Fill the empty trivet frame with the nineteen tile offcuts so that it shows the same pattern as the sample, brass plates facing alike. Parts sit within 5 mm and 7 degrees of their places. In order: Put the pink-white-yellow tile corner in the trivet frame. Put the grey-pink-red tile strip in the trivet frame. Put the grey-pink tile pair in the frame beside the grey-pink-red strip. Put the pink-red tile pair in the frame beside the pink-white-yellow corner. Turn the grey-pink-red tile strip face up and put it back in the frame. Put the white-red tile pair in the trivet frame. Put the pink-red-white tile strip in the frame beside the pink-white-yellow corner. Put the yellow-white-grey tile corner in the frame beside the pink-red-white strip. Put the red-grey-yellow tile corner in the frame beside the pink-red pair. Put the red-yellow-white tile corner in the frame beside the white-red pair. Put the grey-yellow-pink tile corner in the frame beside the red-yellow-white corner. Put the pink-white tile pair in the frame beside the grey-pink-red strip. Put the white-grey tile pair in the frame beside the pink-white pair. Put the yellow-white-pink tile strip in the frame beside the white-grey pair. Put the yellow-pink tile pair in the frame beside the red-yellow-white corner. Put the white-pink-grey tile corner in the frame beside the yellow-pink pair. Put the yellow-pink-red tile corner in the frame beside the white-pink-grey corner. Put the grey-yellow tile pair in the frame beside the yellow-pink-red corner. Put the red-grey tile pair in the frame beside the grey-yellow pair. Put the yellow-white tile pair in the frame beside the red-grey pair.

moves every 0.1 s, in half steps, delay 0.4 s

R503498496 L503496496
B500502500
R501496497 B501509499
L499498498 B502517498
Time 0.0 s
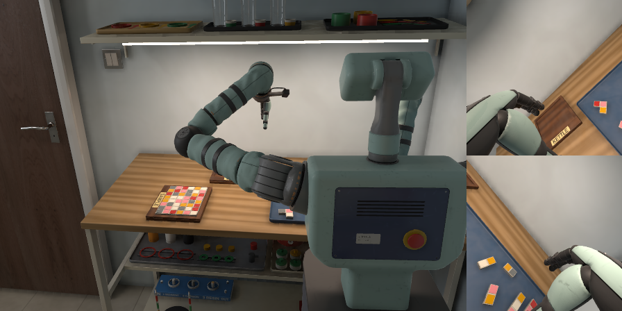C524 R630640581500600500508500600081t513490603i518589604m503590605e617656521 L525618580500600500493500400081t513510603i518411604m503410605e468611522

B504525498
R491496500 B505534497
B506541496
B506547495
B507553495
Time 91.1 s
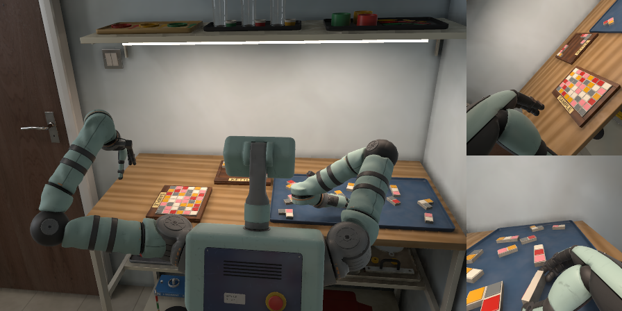C524 R591694570535561571590500456043t513511605i518568606m503566605e604625521 L416637535500600499486500401081t513510603i518411604m503410605e385641463

R497500490
R498500492
hold
R501498497502500499500t501496501i500502500m499500501
Rt501494501
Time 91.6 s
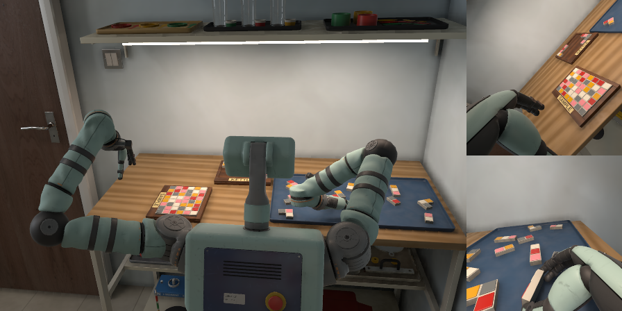C524 R590694567535561571590499456043t513511605i518568606m504565605e603625521 L416637535500600499486500401081t513510603i518411604m503410605e385641463

hold
hold
hold
R501490497m500499500
R500482496500498500500
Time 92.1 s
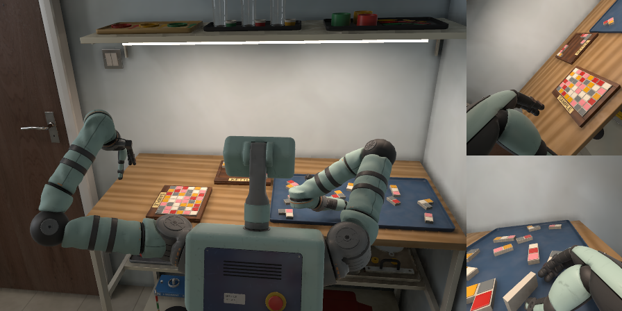C524 R589695567535560572590499456037t513515605i517564605m504565605e603625522 L416637535500600499486500401081t513510603i518411604m503410605e385641463

R502474499493490499500
R504470503482478495500
R504472504470464495500
R505476506461454493500
R504480509455446491500
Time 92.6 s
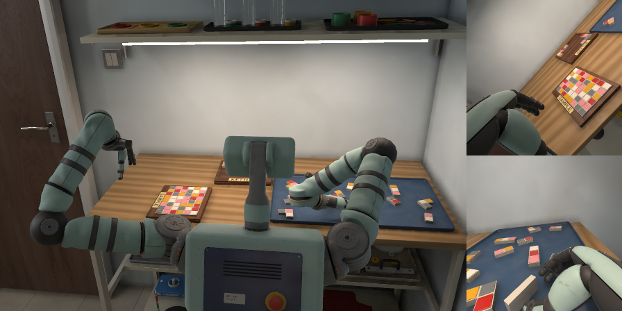C524 R589691567533562571591498460038t513514605i517565605m503564605e604622519 L416637535500600499486499401081t513510603i518411604m503410605e385641463

R503486510453440490500
R503492510451438491500
R503494510451438491500
R501498511451438491500e539522476
R499502512451440491500e530524489
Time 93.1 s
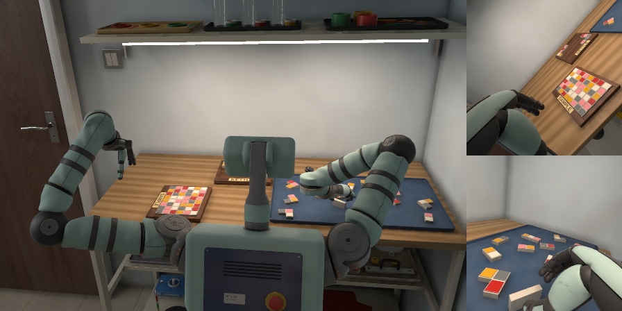C524 R589687569509585552598484508038t513514605i517565605m503564605e613617507 L416637535501600499486500401081t513510603i518411604m503410605e385641463

R501506511455446491500
R500508509465454493500
R500512504480472496500
R500516500
R500512496
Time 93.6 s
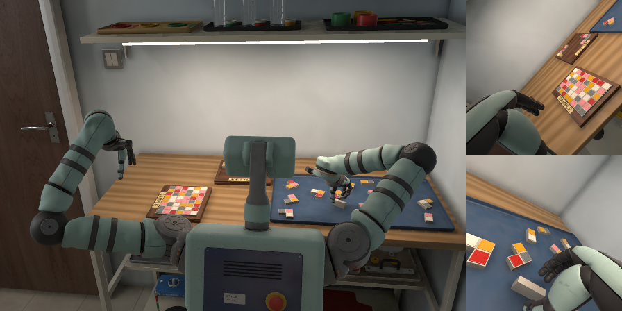C524 R589688571499600509576495565038t513514605i517565605m503564605e621620501 L416637535500600500486500401081t513510603i518411604m503410605e385640463

R499506494500500500500
R496502493
R493498490
R492494488
R494494487
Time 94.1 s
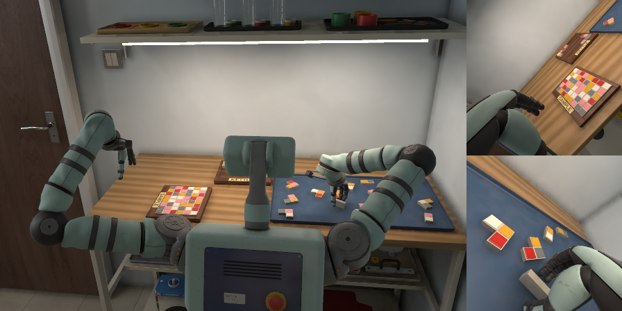C524 R589692571500600500567500574038t513514605i517565605m503564605e622621502 L416637535500600499486500401081t513510603i518411604m503410605e385640463

R494494487
R492492488
R497488495
R504484503
R507484505
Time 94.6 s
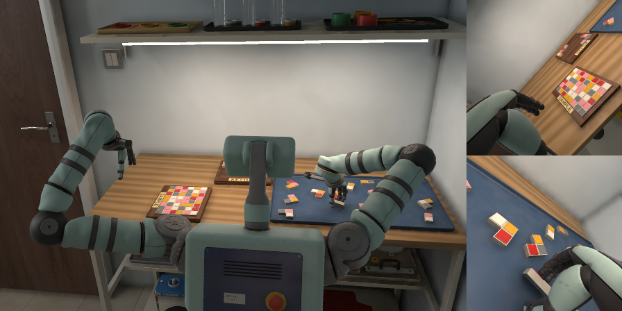C524 R586692569500600500567500574038t513514605i517565605m503564605e621621502 L416637535500600499486500401081t513510603i518411604m503410605e385640463

R509486504
R505490502
hold
hold
R503516501t500503500i500497500m500497500
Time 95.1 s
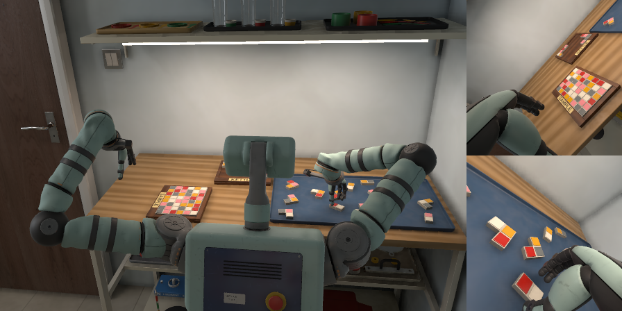C524 R587689570500600500567500574038t513514605i517565605m503564605e621620501 L416637535500600499486500401081t513510603i518411604m503410605e385640463

R504534503i500498500m500499500
R504532503t500508499i500496500m500497500
R502520499t500501500i501500500m500499500
R501508497t500505499i500497499m500497499
Rt500498500i500499500m500499500
